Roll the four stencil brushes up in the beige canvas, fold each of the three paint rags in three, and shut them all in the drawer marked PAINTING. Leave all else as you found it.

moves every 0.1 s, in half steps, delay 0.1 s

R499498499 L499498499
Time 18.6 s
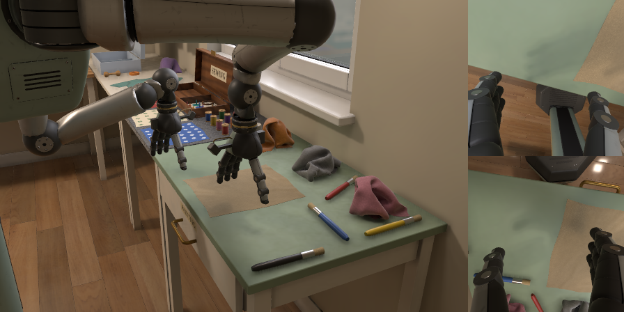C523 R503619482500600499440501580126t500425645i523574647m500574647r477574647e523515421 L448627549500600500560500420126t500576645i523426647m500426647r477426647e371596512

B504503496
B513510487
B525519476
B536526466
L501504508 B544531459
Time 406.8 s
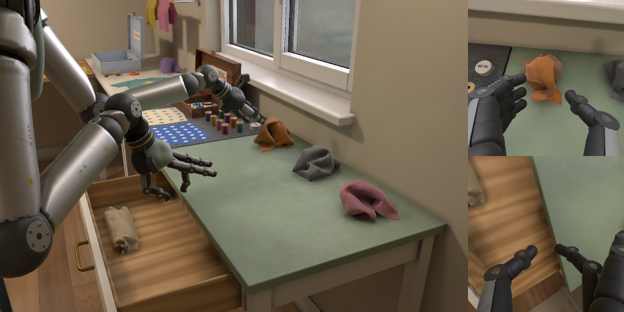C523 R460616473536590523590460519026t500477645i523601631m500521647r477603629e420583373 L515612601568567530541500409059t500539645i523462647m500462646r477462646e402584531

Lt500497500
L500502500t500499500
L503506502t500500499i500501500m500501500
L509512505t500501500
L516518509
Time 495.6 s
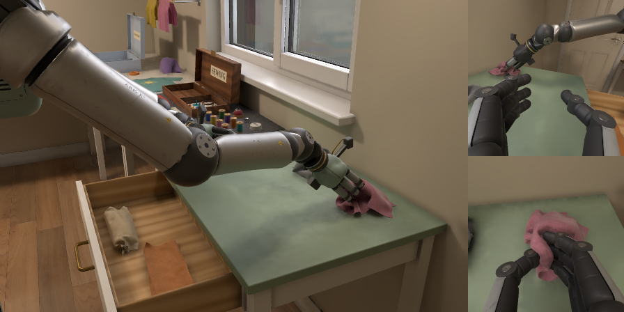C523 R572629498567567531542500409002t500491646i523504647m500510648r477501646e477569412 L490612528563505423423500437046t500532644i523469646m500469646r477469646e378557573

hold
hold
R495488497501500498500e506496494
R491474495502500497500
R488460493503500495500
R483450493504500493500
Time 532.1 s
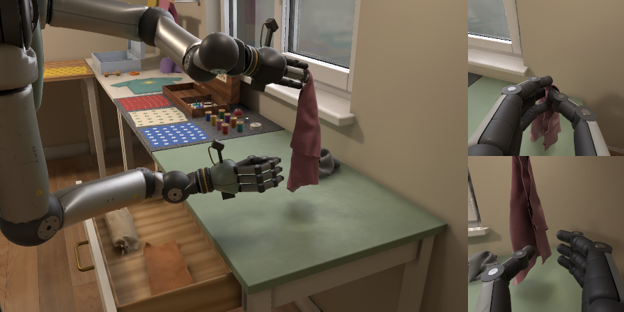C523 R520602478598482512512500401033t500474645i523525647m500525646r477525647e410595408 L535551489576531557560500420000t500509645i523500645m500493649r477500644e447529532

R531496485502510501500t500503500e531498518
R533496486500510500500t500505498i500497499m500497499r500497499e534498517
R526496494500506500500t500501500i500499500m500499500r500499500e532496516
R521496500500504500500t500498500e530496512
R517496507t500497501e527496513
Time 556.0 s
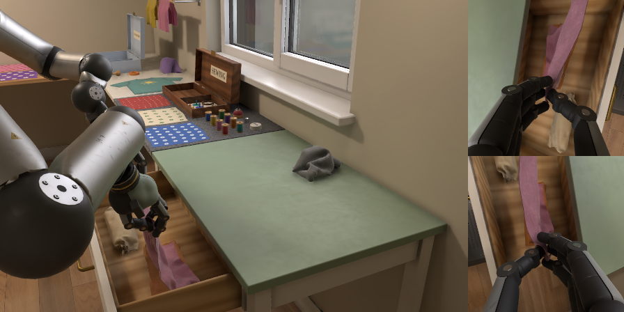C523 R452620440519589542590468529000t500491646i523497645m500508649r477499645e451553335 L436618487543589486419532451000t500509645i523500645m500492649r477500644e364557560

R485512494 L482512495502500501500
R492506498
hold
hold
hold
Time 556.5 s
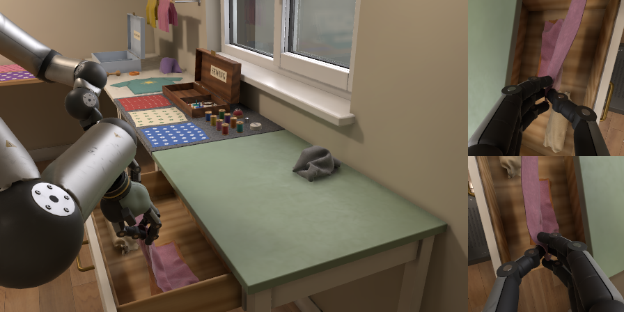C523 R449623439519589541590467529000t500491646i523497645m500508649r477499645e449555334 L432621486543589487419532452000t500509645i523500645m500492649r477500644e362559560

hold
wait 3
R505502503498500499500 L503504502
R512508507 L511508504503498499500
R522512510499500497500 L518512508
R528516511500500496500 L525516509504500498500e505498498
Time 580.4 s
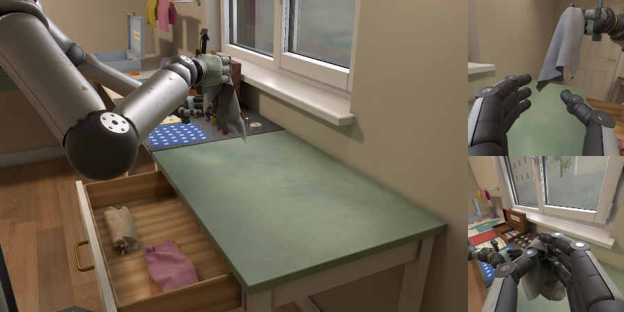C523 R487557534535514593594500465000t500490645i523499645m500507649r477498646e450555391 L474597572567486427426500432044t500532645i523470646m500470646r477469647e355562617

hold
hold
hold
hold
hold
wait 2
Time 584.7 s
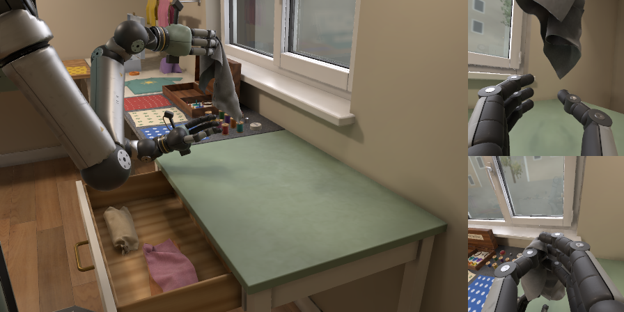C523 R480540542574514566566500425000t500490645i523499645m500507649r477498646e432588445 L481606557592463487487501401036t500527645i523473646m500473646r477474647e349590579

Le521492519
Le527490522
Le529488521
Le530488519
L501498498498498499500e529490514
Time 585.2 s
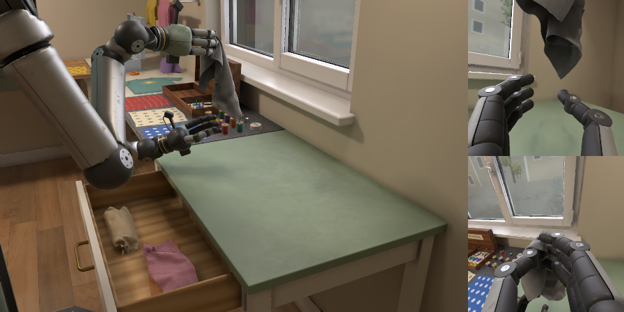C523 R480540542574514566566500425000t500490645i523499645m500507649r477498646e433587445 L481606557592463487487501401036t500527645i523473646m500473646r477474647e354588585

R500498500500502500500 L506500494500496500500e523498499
R501498503500504500500 L512498491500492500500e519506483
R502498508500506500500e481506533 L520500488500486500500
R502498513500508500500e468510544 L527502485500482500500
R502498513500508500500e464508547 L530500483500480500500
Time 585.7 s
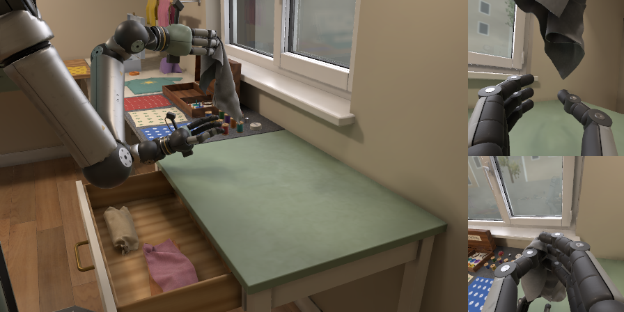C523 R481540543576514564564500423000t500490645i523499645m500507649r477498646e431588449 L484606556593463493493500400036t500527645i523473646m500473646r477474647e360588583

R502498513500508500500e466506543 L532500484500480500500
R505500512500510500500e467504541 L530500483500480500500
R505500512500510500500e468502540 L530500483500480500500
R503498511500508500500e478498536 L530502483500480500500
R502498513500508500500 L532502484500482500500
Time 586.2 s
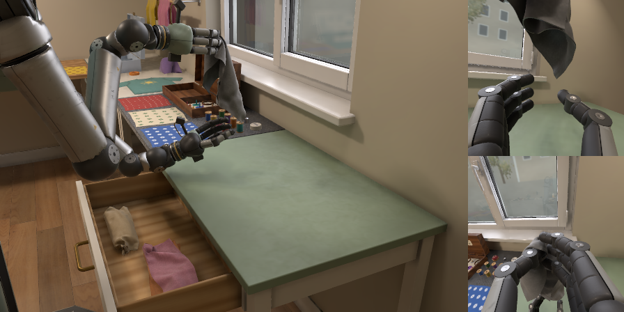C523 R483540547581514557558500418000t500490645i523499645m500507649r477498646e421589461 L492606552592462510511500401036t500527645i523473646m500473646r477474647e368591568

R502498513500508500500 L532500484500480500500
R503496511500508500500 L531500485500480500500
R502498508500508500500e507492520 L524498486500484500500
R501498507e516492512 L518498489499490502500
R500498504
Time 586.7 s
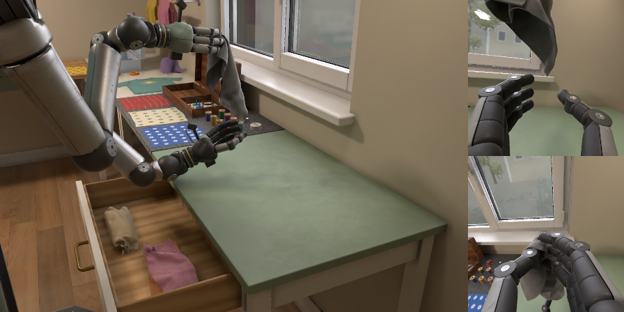C523 R484540550585514551552500414000t500490645i523499645m500507649r477498646e419588469 L501607548589462526528500404036t500527645i523473646m500473646r477474647e379590549

L501498498500498500500
L498498499
hold
hold
hold
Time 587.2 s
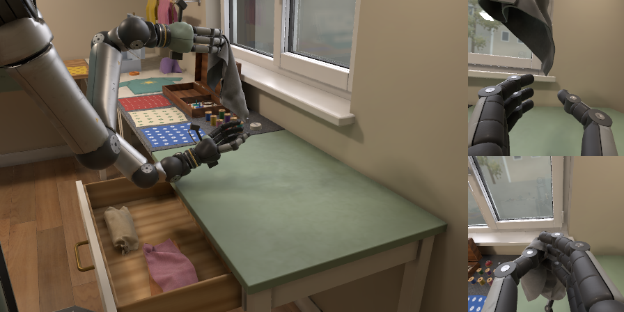C523 R484540551585514551551500414000t500490645i523499645m500507649r477498646e420587470 L502607548588462528530500405036t500527645i523473646m500473646r477474647e381589546

hold
hold
hold
hold
hold
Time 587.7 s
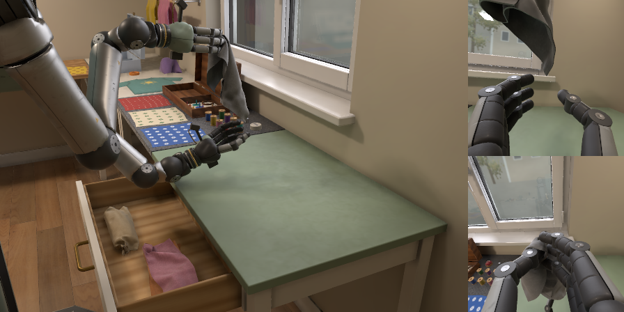C523 R484540551585514551551500414000t500490645i523499645m500507649r477498646e420587470 L502607548588462528530500405036t500527645i523473646m500473646r477474647e381589546

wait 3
L498492499i500501500m500501500
L498486499
L500480500
L502474501t500499500i500501500r500501500
L502472501
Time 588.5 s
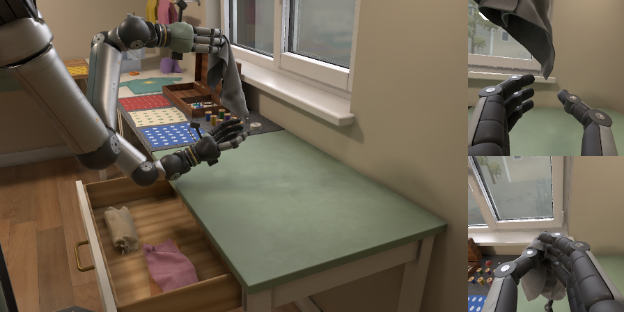C523 R484540551585514551551500414000t500490645i523499645m500507649r477498646e420587470 L502605548588463528530500405036t500527645i523474646m500474646r477474647e380589548

L500472500
L501472498
L503474499m500501500
L501478498
L498484499
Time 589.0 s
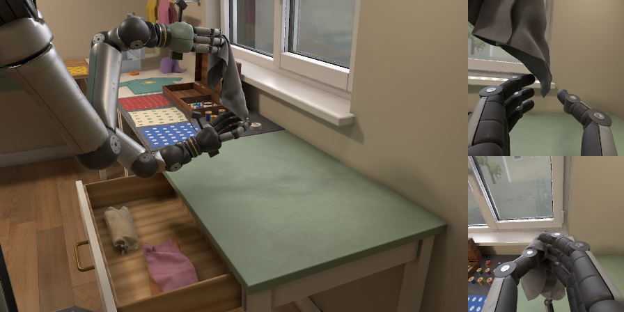C523 R484540551585514551551500414000t500490645i523499645m500507649r477498646e420587470 L503598548588463528530500405035t500527645i523475646m500474646r477475646e378590553

L498490499
hold
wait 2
Lt500497500i500503500m500503500r500503500
Lt500495500i500504500m500504500r500505500
Li500504500m500504500
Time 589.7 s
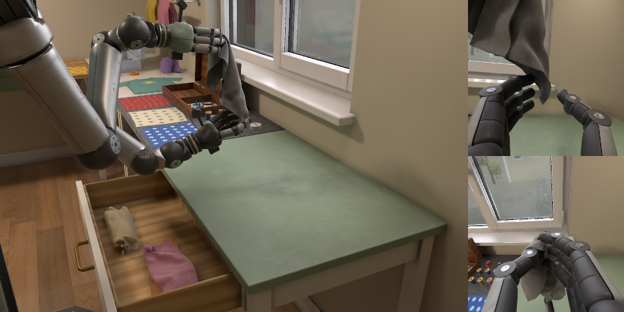C523 R484540551585514551551500414000t500490645i523499645m500507649r477498646e420587470 L503596548588463528530500405033t500526645i523475646m500475646r477475646e378590555

Lt500496500i500504500m500504500r500505500
Lt500496500i500504500m500504500r500505500
Lt500496500i500504500m500504500r500505500
Lt500496500i500504500m500504500r500505500
Lt500496500i500504500m500504500r500505500
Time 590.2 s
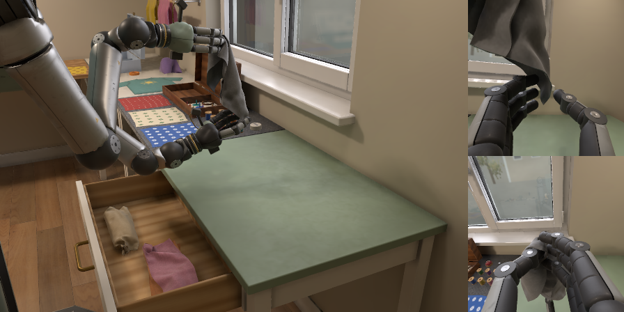C523 R484540551585514551551500414000t500490645i523499645m500507649r477498646e420587470 L503596548588462528530500405021t500520645i523481646m500481646r477482646e378590555

Lt500496500i500504500m500504500r500505500
Lt500496500i500504500m500504500r500505500
Lt500496500i500504500m500504500r500505500
Lt500496500i500504500m500504500r500505500
Lt500496500i500504500m500504500r500505500
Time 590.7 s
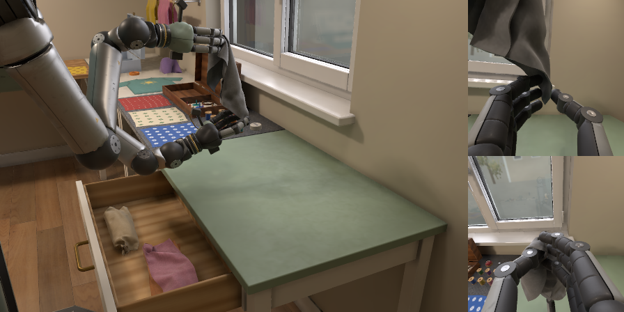C523 R484540551585514551551500414000t500490645i523499645m500507649r477498646e420587470 L503596548588462528530500405010t500515645i523487646m500487646r477489647e378590555

Lt500496500i500505500m500505500r500505500
Lt500496500i500505500m500505500r500505500
Lt500496500i500505500m500505500r500505500
Lt500496500i500505500m500505500r500505500
Lt500495500i500505500m500505500
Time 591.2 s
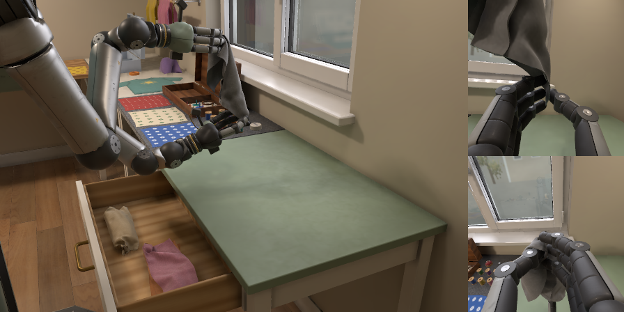C523 R484540551585514551551500414000t500490645i523499645m500507649r477498646e420587470 L503596548588462528530500405000t500510645i523493647m500492647r477496647e378590555

Lt500494500i500505500m500507499
Lt500496499i500505500m500505499
Lt500494497i500502499m500506497r500503499
Lt500490495i500503498m500509496r500504498
Lt500489495i500503498m500510496r500504498
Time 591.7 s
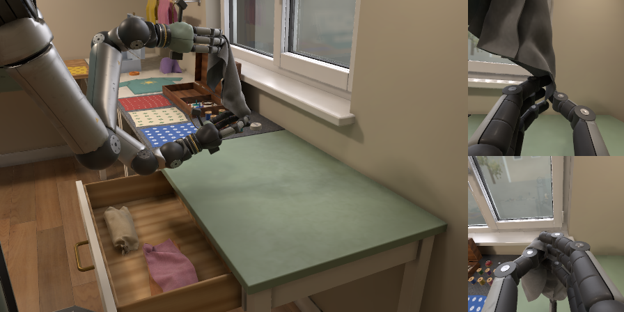C523 R484540551585514551551500414000t500490645i523499645m500507649r477498646e420587470 L503596548588462528530500405000t500509646i523499647m500492649r477500647e378590555

hold
hold
hold
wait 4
R505500491501496498500 L494492506501504503500e496498532
R513502485501490498500e510512453 L488486509501510507500
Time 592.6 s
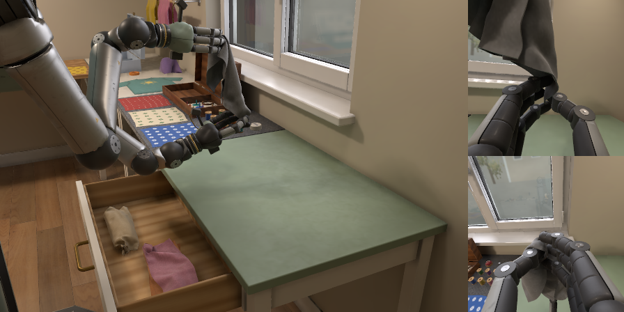C523 R484540551585514551551500414000t500490645i523499645m500507649r477498646e420587470 L503596548588462528530500405000t500507645i523500645m500491649r477503645e378590555

R521504475500484500500e514516423 L483480513499516511500
R525506468500478500500e537510385 L478474515498522515500
R526506466501478498500 L477472517499522513500
R525508468503480499500 L479476513499520513500
R524506470503480499500 L481476512499518513500
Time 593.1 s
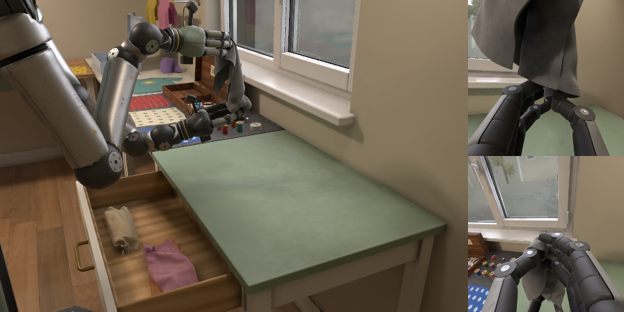C523 R490542545577514563563500423000t500490645i523499645m500507649r477498646e427589447 L499591551595472514515501401000t500507645i523501645m500491649r477503645e369588577

R521506471500478500500 L480476514500518512500
R520508472500478500500 L479474516499520511500
R523512472500476500500 L479472518498522512500
R525516473500476500500e536454419 L477470517498522515500
R524518474500476500500e533454429 L475466516500522516500
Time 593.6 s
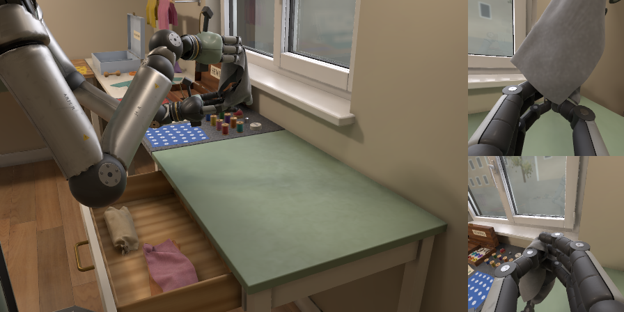C523 R497545537564513576577500436000t500490645i523499645m500507649r477498646e436583419 L494585555599484497497501400000t500507645i523501645m500491649r477503645e361580597

R521520480499476502500e525462448 L474464513502522517500
R516526484497478501500e519470462 L474460513505520519500
R513528489497480501500e514476471 L473458512507520520500
R514530492497480501500e511480481 L474456510507518520500
R514532492496480502500e512482486 L474454510505518519500
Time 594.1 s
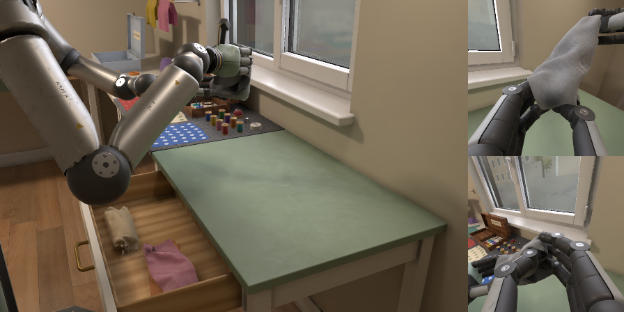C523 R502552533547515587588500452000t500490645i523499645m500507649r477498646e442573405 L488576558598502478478502402000t500507645i523501645m500491649r477503645e354563616

R511534493496482502500e512486491 L474454509505520519500
R512534495497482501500e513488493 L474456510507520520500
R510536494497482501500 L474454510507518520500
R507536495496482500500 L474458506507518520500
R504538498495484502500 L476460505507518520500
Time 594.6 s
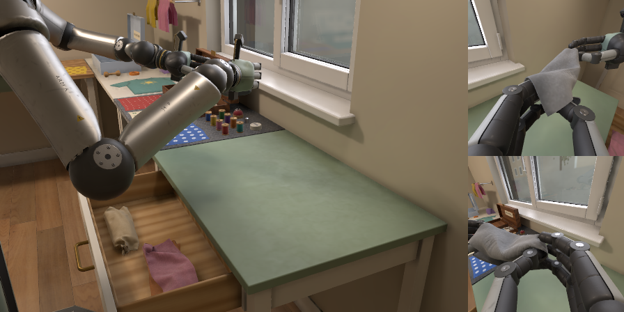C523 R506562531531519593595500469000t500490645i523499645m500507649r477498646e445569402 L481564561590521463462501408000t500507645i523501645m500491649r477503645e350544628

R501540498496486502500 L479464504506516517500
R496540500497490501500 L483466502507512513500
R490544501496492500500 L485468498506510510500
R486546501495494502500 L486470497506510510500
R486546501496494500500 L488470498506510510500
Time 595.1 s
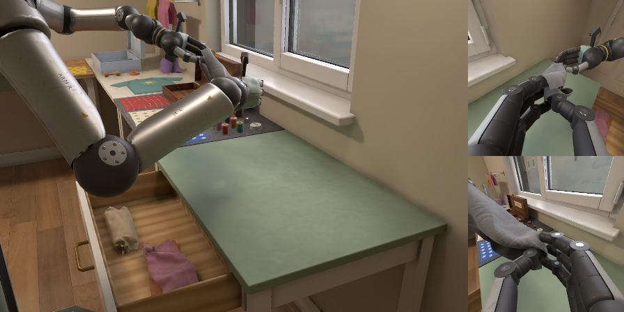C523 R506574531519523595598500480000t500490645i523499645m500507649r477498646e446569403 L475555562581536454450500413000t500507645i523501645m500491649r477503645e350533632

R485548503496492500500 L490470494506510510500e523496499
R485544503495494502500 L490472497506510510500e525520493
R488536500496496500500 L491478500505508507500e526534487
R490526501497496501500 L491484500504506505500e524534486
R494512499 L494492499502502504500e517522491
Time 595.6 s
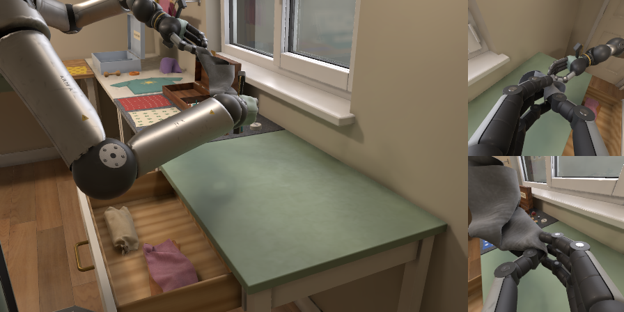C523 R502586532514527595599500486000t500490645i523499645m500507649r477498646e445570404 L473548561573545449443500418000t500507645i523501645m500491649r477503645e355534631

R498502499
hold
hold
hold
hold
